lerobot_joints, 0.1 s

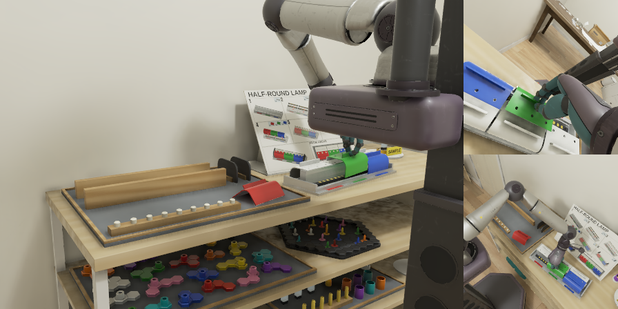R joints -3 80 -54 76 31 73 126, 425 -291 95, 1 -5 -100, -99 -12 0, 0, tips 14 39 124, 24 53 125, 6 54 125, -10 43 56, -22 42 51. Torso joints 771. Base. Camera -451 721 369, 82 -53 -22, -55 -84 1
{"j1.pos": -2.5, "j2.pos": 80.0, "j3.pos": -53.5, "j4.pos": 76.4, "j5.pos": 31.5, "j6.pos": 73.1, "j7.pos": 125.7, "grip.pos": 0, "thumb_x.pos": 14.5, "thumb_y.pos": 38.8, "thumb_z.pos": 123.9, "index_x.pos": 24.1, "index_y.pos": 53.0, "index_z.pos": 125.5, "middle_x.pos": 5.8, "middle_y.pos": 53.5, "middle_z.pos": 125.1, "ring_x.pos": -10.0, "ring_y.pos": 43.1, "ring_z.pos": 55.5, "little_x.pos": -21.8, "little_y.pos": 41.7, "little_z.pos": 51.2, "t1.pos": 771.0, "forward.pos": 0.0, "left.pos": 0.0, "turn_left.pos": 0.0}

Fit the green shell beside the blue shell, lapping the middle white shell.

{"j1.pos": -2.3, "j2.pos": 80.4, "j3.pos": -53.5, "j4.pos": 75.8, "j5.pos": 31.5, "j6.pos": 73.8, "j7.pos": 126.3, "grip.pos": 0, "thumb_x.pos": 15.8, "thumb_y.pos": 49.9, "thumb_z.pos": 119.9, "index_x.pos": 22.5, "index_y.pos": 46.8, "index_z.pos": 123.2, "middle_x.pos": 6.2, "middle_y.pos": 48.1, "middle_z.pos": 122.9, "ring_x.pos": -10.1, "ring_y.pos": 43.4, "ring_z.pos": 55.3, "little_x.pos": -21.5, "little_y.pos": 41.7, "little_z.pos": 51.2, "t1.pos": 771.0, "forward.pos": 0.0, "left.pos": 0.0, "turn_left.pos": 0.0}
